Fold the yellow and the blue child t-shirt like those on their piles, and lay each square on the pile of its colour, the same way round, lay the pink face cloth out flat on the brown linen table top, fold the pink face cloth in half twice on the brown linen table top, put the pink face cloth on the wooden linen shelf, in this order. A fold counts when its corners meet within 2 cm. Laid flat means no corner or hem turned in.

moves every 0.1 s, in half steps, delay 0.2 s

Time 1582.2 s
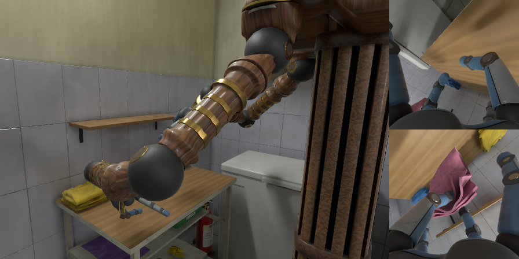C511 R477559546444574538439433542006t500490681i616500677m500515681r385500677e579545593 L449625475541571558459571443040t500529679i645500659m500470679r354500658e483544357

R481442525e476470511
R483442526501502502500e476468511
R483442526e476466511
R481444528500502503500e479466512
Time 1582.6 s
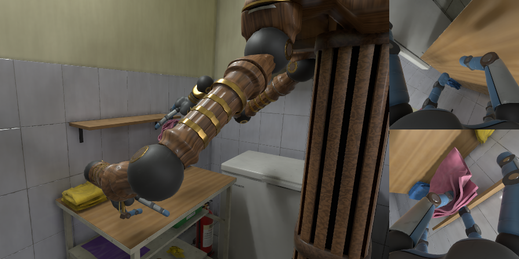C511 R472546551444573540441431542006t500490681i616500677m500515681r385500677e574538595 L449625475541571558459571443040t500529679i645500659m500470679r354500658e483544357

R480446529502504503500
R478448530
R478450530501502502500
R478454533501502504500
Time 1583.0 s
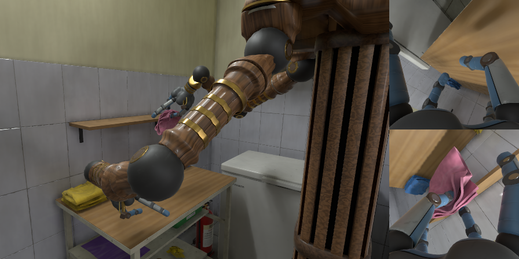C511 R467535557444572541442431543006t500490681i616500677m500515681r385500677e569531597 L449625475541571558459571443040t500529679i645500659m500470679r354500658e483544357

R476460531501502504500e489472509
R475464533e487468510
R473464534502502503500e488472507
R473468534502504503500e485472504
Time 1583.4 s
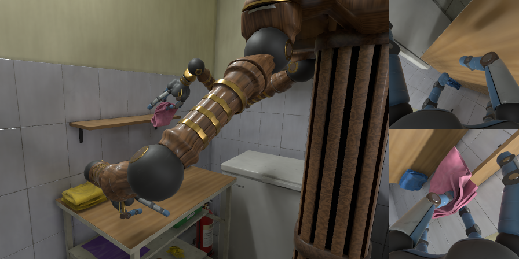C511 R461526565444571543444429543006t500490681i616500677m500515681r385500677e566524599 L449625475541571558459571443040t500529679i645500659m500470679r354500658e483544357

R470468536
R467470539502502503500
R465470540502504503500
R465470540
